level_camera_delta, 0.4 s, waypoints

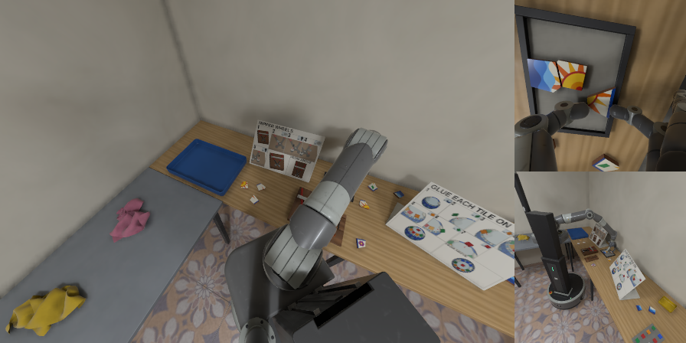R 553 901 617, 2 100 -1, 34 0 94, 32, tips 0 -30 159, 30 121 160, 0 25 160, -30 121 160. Base. Head -25 53. Camera 923, 0 79 61, 100 0 0

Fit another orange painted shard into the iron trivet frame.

R499502500500500500486t500509495i500502498m500485493r500500500 B500500500 E501500
